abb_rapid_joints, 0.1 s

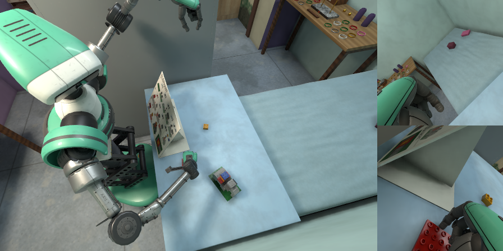R joints 53 64 -70 101 101 -48 -60, 433 -202 735, 0 1 -100, 18 98 1, 39, tips 15 10 124, 15 84 125, 6 44 71, -10 41 63, -21 40 58. L joints 128 36 -72 79 83 -93 31, 560 146 1302, 12 0 -99, -97 21 -11, 14, tips 15 -27 124, 15 -67 125, 7 -43 74, -10 -40 66, -21 -39 60. Torso joints 225. Base. Camera 379 -548 1697, 11 52 -85, 97 -24 -3
T_ROB_R: MoveAbsJ [52.7,64.3,-70.1,100.9,100.6,-48.2,-60.4], vmax, fine, tool0;
T_ROB_R: g_MoveTo 38.9;
T_ROB_R: Set_thumb [14.8,9.8,124.2];
T_ROB_R: Set_index [14.8,83.9,125.1];
T_ROB_R: Set_middle [6.3,43.5,71.3];
T_ROB_R: Set_ring [-9.7,40.6,63.4];
T_ROB_R: Set_little [-21.0,39.6,57.5];
T_ROB_L: MoveAbsJ [128.0,36.1,-72.1,78.6,83.0,-92.5,30.9], vmax, fine, tool0;
T_ROB_L: g_MoveTo 13.7;
T_ROB_L: Set_thumb [15.0,-26.6,124.3];
T_ROB_L: Set_index [15.1,-67.1,125.1];
T_ROB_L: Set_middle [6.5,-43.5,73.7];
T_ROB_L: Set_ring [-9.7,-40.3,66.1];
T_ROB_L: Set_little [-21.0,-38.9,59.6];
Set_torso [225.3];
Set_base [0.0,0.0,0.0];

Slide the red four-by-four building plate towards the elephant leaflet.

T_ROB_R: MoveAbsJ [48.4,72.0,-69.8,108.6,102.4,-45.8,-64.1], vmax, fine, tool0;
T_ROB_R: g_MoveTo 23.7;
T_ROB_R: Set_thumb [14.9,12.8,124.2];
T_ROB_R: Set_index [15.0,81.6,125.2];
T_ROB_R: Set_middle [6.3,43.6,71.0];
T_ROB_R: Set_ring [-9.7,40.6,63.6];
T_ROB_R: Set_little [-21.0,39.6,56.5];
T_ROB_L: g_MoveTo 13.6;
T_ROB_L: Set_thumb [15.1,-26.5,124.3];
T_ROB_L: Set_index [15.0,-67.3,125.1];
T_ROB_L: Set_middle [6.5,-43.6,73.9];
T_ROB_L: Set_ring [-9.8,-40.6,65.4];
T_ROB_L: Set_little [-21.2,-39.3,59.2];
Set_base [0.0,-0.1,0.0];
